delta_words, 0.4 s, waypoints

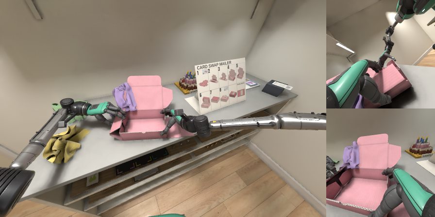R 0 424 375, -71 70 8, 2 -10 99, 96, tips 15 -19 119, 21 112 120, 9 117 119, -14 116 117, -28 108 100. L -221 409 372, 67 75 1, -75 67 0, 78, tips 15 0 125, 24 -93 126, 6 -93 125, -10 -40 66, -22 -39 59. Base. Head -6 33. Camera 489, 1 66 75, 100 -1 0

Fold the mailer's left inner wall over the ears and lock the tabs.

R left 1 down 5 near 5 tipnear 2t501500500i500501500m495497502r502494502l500500500 L right 22 up 7 away 2 tipleft 9 close 1t500500500i500500500m500500500r500501500l500501500 B500500500 E501500
